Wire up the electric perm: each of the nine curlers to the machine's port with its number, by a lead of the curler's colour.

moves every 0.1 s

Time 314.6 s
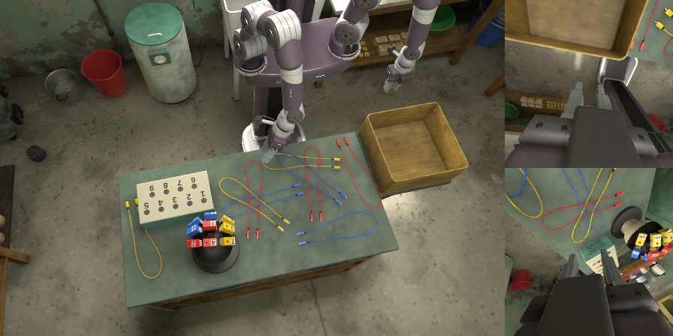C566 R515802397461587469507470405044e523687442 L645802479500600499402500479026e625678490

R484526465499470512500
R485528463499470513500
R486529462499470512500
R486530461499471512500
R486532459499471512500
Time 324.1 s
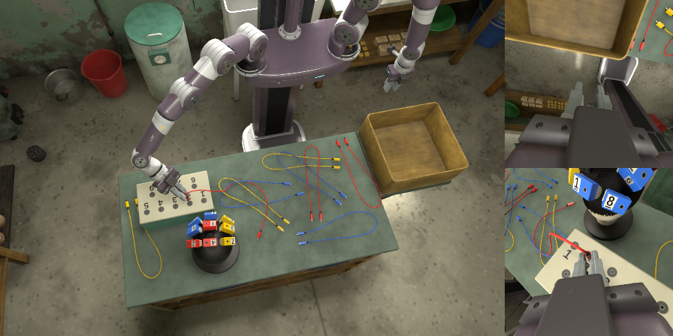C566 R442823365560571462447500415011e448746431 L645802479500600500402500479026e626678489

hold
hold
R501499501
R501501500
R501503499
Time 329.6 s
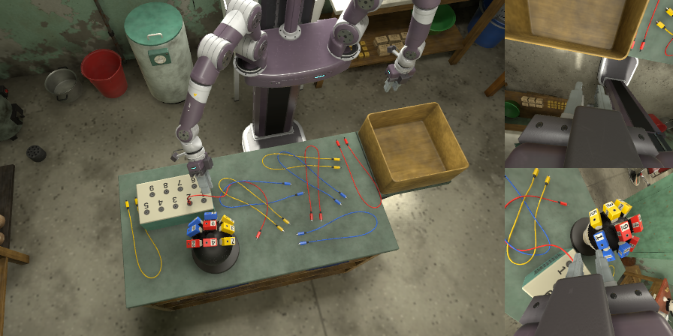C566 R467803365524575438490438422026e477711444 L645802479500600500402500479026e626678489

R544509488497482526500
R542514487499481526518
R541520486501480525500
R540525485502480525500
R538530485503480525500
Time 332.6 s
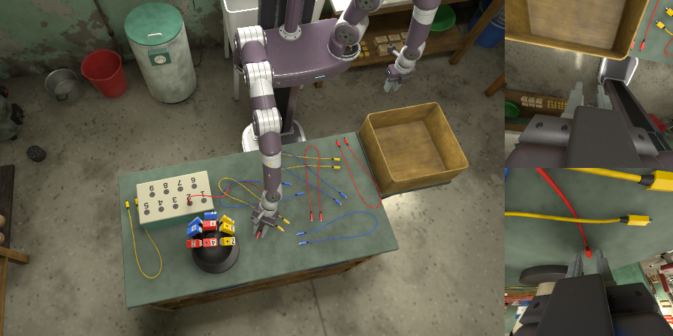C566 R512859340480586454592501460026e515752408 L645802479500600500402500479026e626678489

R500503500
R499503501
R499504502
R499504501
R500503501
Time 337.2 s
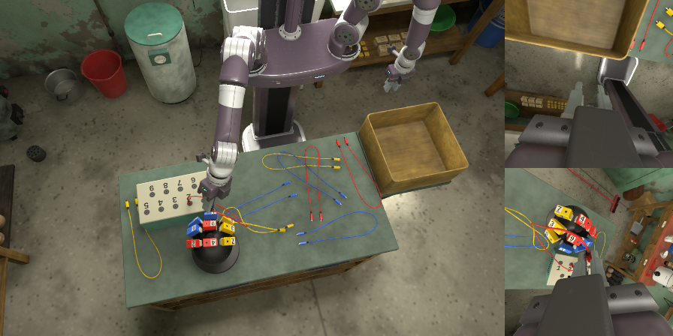C566 R469769338475589461435455439011e492693425 L645802479500600500402500479026e626678489

R474486491492526484500
R474490490492526484500
R474493489491526484500
R475498489491526484500
R476502488491526483500
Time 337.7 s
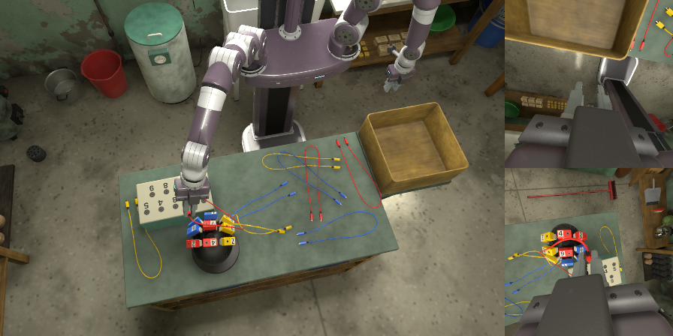C566 R455765331483589459404475485011e483700422 L645802479500600500402500479026e626678489

R477507487491525482500
R478511486490524482500
R479517486490524481500
R481522486490523480500
R484529484490522480500
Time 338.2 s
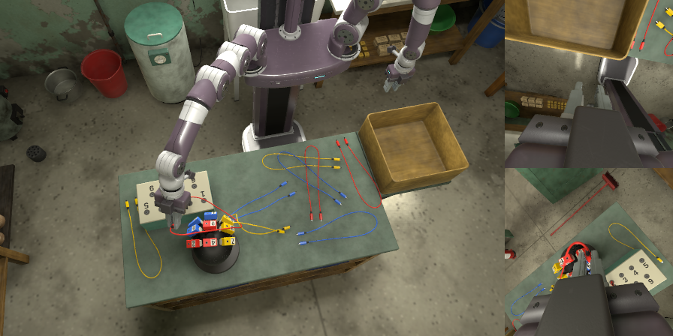C566 R443773324494586450406511532011e472715417 L645802479500600500402500479026e626678489

R487536484490522481500
R492540486491519483500
R498539488493514486500
R503534492496508492500
R506527497498502498500
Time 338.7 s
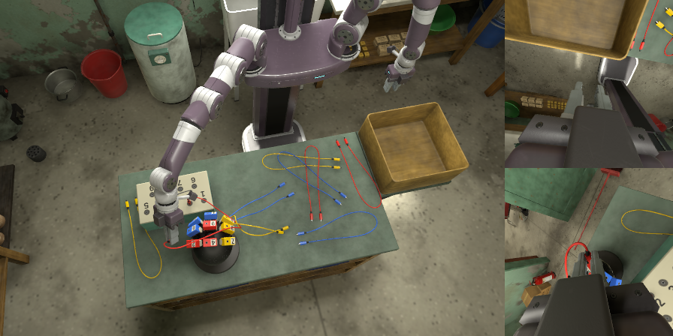C566 R440793316501581441427541554011e467736414 L645802479500600500402500479026e626678489

R506514499
R503504501
hold
hold
hold
hold
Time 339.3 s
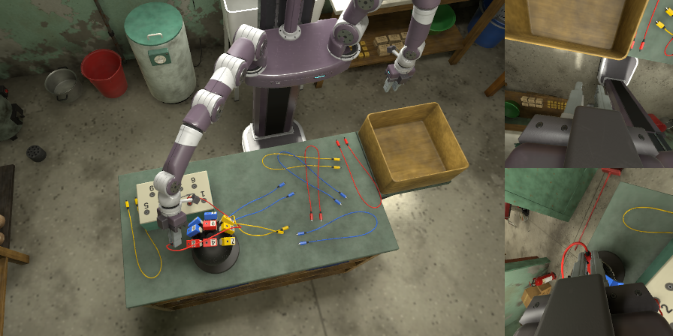C566 R441797316501580440427541554011e468737413 L645802479500600500402500479026e626678489

R502498501
hold
hold
R501499502
hold
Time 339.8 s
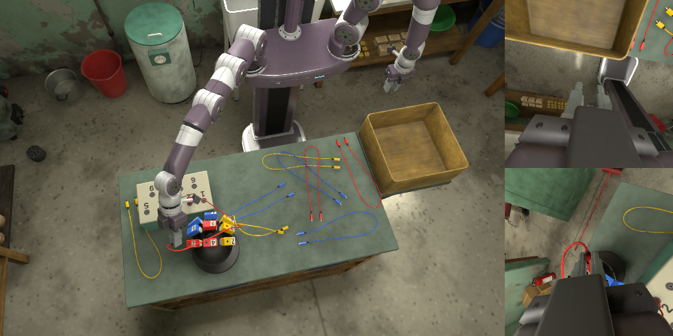C566 R442797316501580440426541554011e468737413 L645802479500600500402500479026e626678489

hold
R501500502
R503502502
R504503502
R504502502
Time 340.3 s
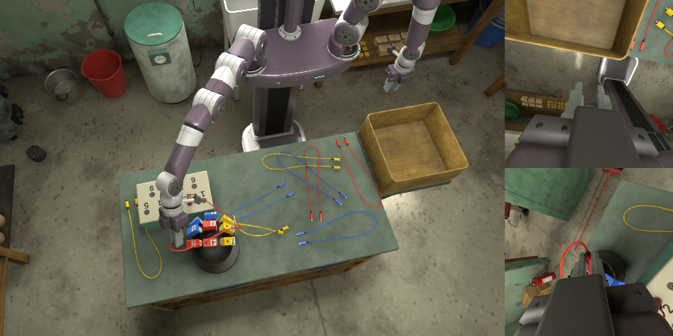C566 R443799316501580440426541554011e469736413 L645802479500600500402500479026e626678489

R504502502
R504503502500501499500
R504504503
R504503503
R504502502499500500500
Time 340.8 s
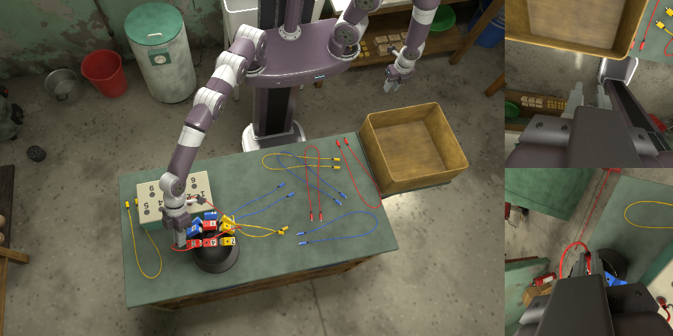C566 R445801317501580440427542555011e469734413 L645802479500600500402500479026e626678489

R504503503
R503504503
R503503502
R504503502
R504503503
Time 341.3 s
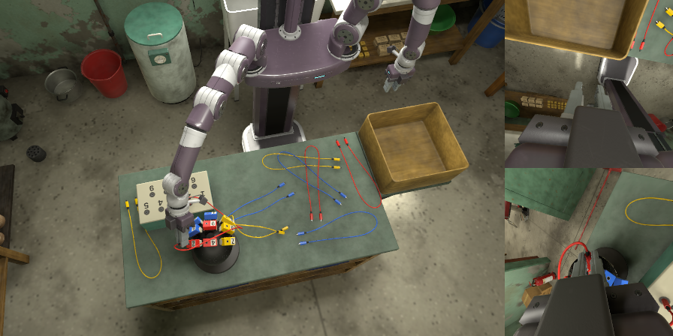C566 R446804317501580440427542554011e470733413 L645802479500600500402500479026e626678489

R503502502
R503501502
R502501502
R502501502
R503502502
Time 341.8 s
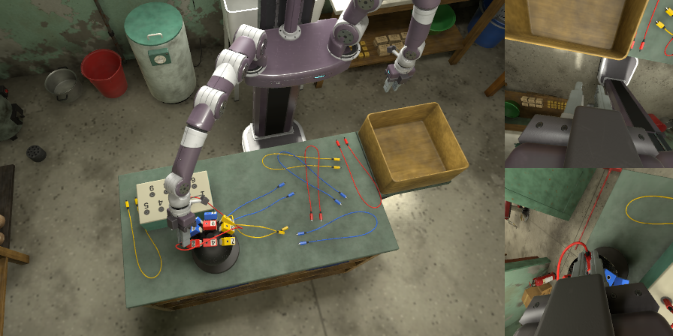C566 R447805318501579439427542554011e471733413 L645802479500600500402500479026e626678489

R503502502
R504503503
R504504503
R505505503
R505505504
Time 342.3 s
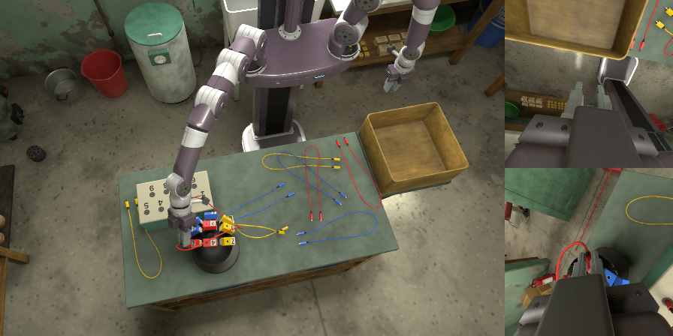C566 R447805318500579439427542554011e471732413 L645802479500600500402500479026e626678489

R506506504
R507507504
R507507504
R508508504
R508509504
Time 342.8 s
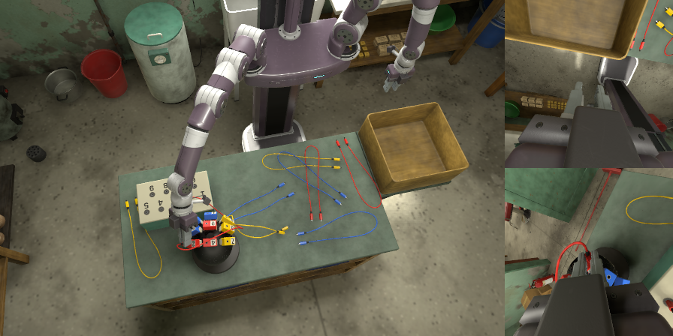C566 R448806318499579438427542554011e472732413 L645802479500600500402500479026e626678489

R508509504
R508509504
R508509505
R509510505
R510511505
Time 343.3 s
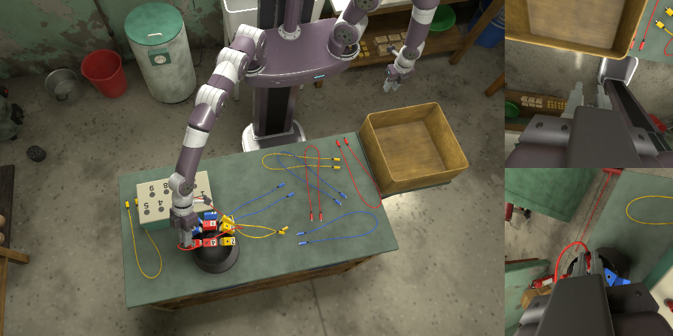C566 R448806318499578437427542554011e472731413 L645802479500600500402500479026e626678489

R511512505
R502499500500500500500
hold
hold
hold
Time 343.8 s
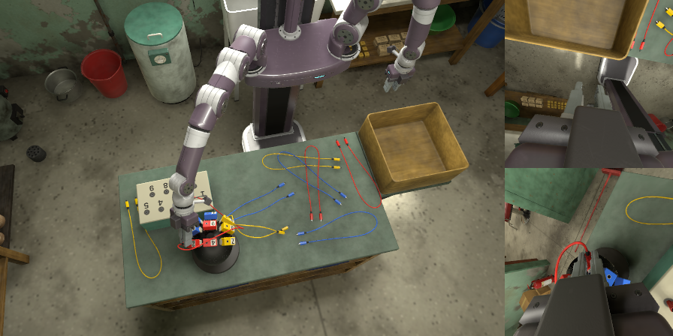C566 R448806318498578438427541554011e472731413 L645802479500600500402500479026e626678489

hold
hold
R501498501500500500500
hold
hold
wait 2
